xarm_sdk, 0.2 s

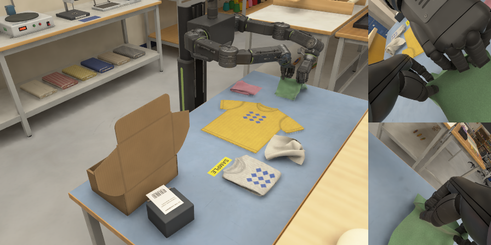R 533 32 83, 0 0 -100, 1 100 0, 0, tips 13 28 105, 17 40 105, 4 41 105, -11 39 102, -23 40 92. L 623 30 84, -1 0 -100, 1 100 0, 0, tips 15 -34 104, 17 -47 105, 2 -40 106, -11 -38 102, -23 -40 92. Base. Camera 1201 -1581 882, -56 63 -55, 76 65 -4
right.set_servo_cartesian([533.3, 31.8, 82.8, 179.9, -0.1, 179.2])
right.set_gripper_position(0)
right.move_thumb(13.0, 28.3, 104.7)
right.move_index(16.8, 40.1, 104.7)
right.move_middle(4.5, 40.7, 104.7)
right.move_ring(-10.9, 38.8, 102.2)
right.move_little(-22.9, 39.8, 91.8)
left.set_servo_cartesian([623.1, 30.1, 83.7, 179.9, -0.6, 179.3])
left.set_gripper_position(0)
left.move_thumb(15.2, -34.3, 103.8)
left.move_index(16.9, -46.8, 104.8)
left.move_middle(1.7, -40.0, 105.8)
left.move_ring(-10.8, -38.1, 102.3)
left.move_little(-22.8, -39.6, 92.0)
base.move(0.0, 0.0, 0.0)

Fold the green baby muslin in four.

right.set_servo_cartesian([529.8, 39.9, 103.1, 179.9, -0.2, 179.2])
right.move_thumb(15.1, 49.9, 96.7)
right.move_index(16.3, 28.3, 99.1)
right.move_middle(4.3, 36.7, 102.1)
right.move_ring(-10.6, 38.6, 101.7)
right.move_little(-22.7, 40.4, 91.8)
left.set_servo_cartesian([620.1, 38.1, 104.0, 179.9, -0.5, 179.3])
left.move_thumb(15.1, -51.7, 96.1)
left.move_index(16.5, -38.6, 101.5)
left.move_middle(3.9, -33.7, 102.4)
left.move_ring(-10.8, -38.0, 102.3)
left.move_little(-22.7, -39.6, 92.0)
